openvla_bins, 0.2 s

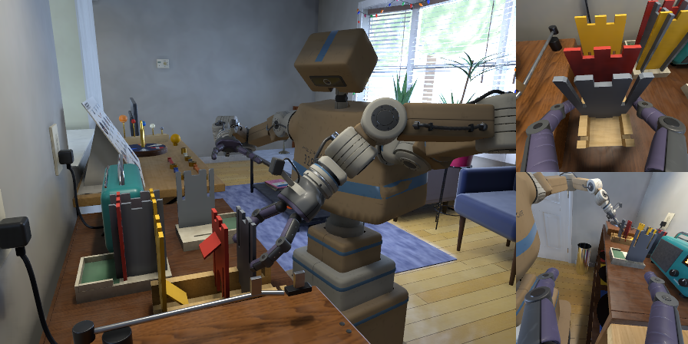R -68 -43 1153, 29 45 -84, -93 -8 -36, 126, tips 0 -74 146, 0 74 147. L -15 127 595, -73 68 -8, -32 -24 92, 83, tips 0 53 146, 0 -47 146. Base. Camera 372, 0 -97 -25

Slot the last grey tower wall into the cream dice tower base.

128 128 128 128 128 128 255 128 128 128 128 128 128 128 123 126 128 128 128 138 128 135 130 128 120 132 128 128 128
